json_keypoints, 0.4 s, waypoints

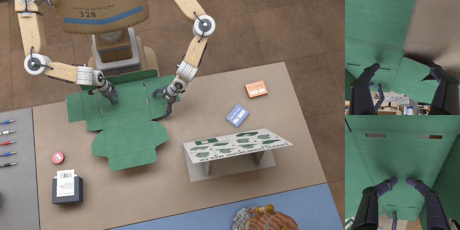R 375 -28 20, 7 26 -96, -100 1 -7, 19, tips 0 -19 146, 0 17 146. L 461 182 22, 7 -47 -88, 96 26 -6, 107, tips 0 63 145, 0 -61 147. Base. Camera 1040 119 1545, -32 7 -94, 20 98 1
{"right": {"points": [367.3, -59.3, 135.3, 394.7, -28.6, 20.9, 355.9, -28.3, 18.3], "thumb": [0.0, -18.9, 145.9], "index": [0.0, 16.7, 146.1]}, "left": {"points": [452.1, 238.7, 127.3, 522.4, 199.0, 18.0, 399.7, 166.0, 25.2], "thumb": [0.0, 63.3, 145.3], "index": [0.0, -60.6, 146.7]}, "base": [0.0, 0.0, 0.000]}

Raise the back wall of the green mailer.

{"right": {"points": [365.5, -59.4, 123.3, 404.4, -28.9, 9.8, 344.3, -28.5, 5.3], "thumb": [0.0, -19.1, 146.4], "index": [0.0, 38.0, 152.1]}, "left": {"points": [447.7, 201.2, 119.1, 513.2, 146.0, 18.0, 404.5, 119.2, 24.5], "thumb": [0.0, 59.4, 147.1], "index": [0.0, -60.9, 146.7]}}
